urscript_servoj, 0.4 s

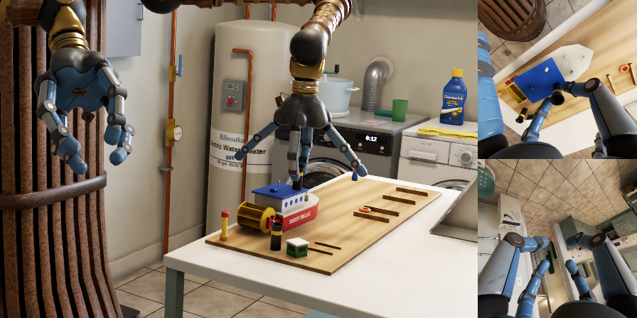R joints 97 92 -101 142 34 -75 63, 566 -543 278, 63 -39 -67, 74 3 68, 56, tips 0 -38 179, 38 0 179, 0 38 179, -38 0 179. L joints 39 95 -108 116 87 -71 -1, 585 120 132, 0 0 -100, -21 98 0, 32, tips 0 26 179, 146 0 158, 0 -26 179, -146 0 158. Torso joints 407. Base. Camera 1259 -1305 498, -49 84 -22, 86 52 6
servoj([1.6943, 1.6065, -1.7561, 2.4731, 0.5939, -1.3045, 1.0963]) # right
rq_move(181) # right
set_thumb([0.000, -0.038, 0.179]) # right
set_index([0.038, 0.000, 0.179]) # right
set_middle([0.000, 0.038, 0.179]) # right
set_ring([-0.038, 0.000, 0.179]) # right
servoj([0.6785, 1.6626, -1.8933, 2.0241, 1.5118, -1.2429, -0.0235]) # left
rq_move(213) # left
set_thumb([0.000, 0.026, 0.179]) # left
set_index([0.146, 0.000, 0.158]) # left
set_middle([0.000, -0.026, 0.179]) # left
set_ring([-0.146, 0.000, 0.158]) # left
set_torso([0.407])
set_base([0.000, 0.000, 0.0000])

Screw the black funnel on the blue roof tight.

servoj([1.6945, 1.6075, -1.7545, 2.4734, 0.5959, -1.3047, 1.0960]) # right
rq_move(182) # right
set_ring([-0.037, 0.000, 0.179]) # right
servoj([0.6827, 1.6509, -1.8850, 2.0246, 1.5069, -1.2548, 0.7345]) # left
rq_move(212) # left
set_index([0.145, 0.000, 0.158]) # left
set_base([0.000, 0.000, 0.0003])
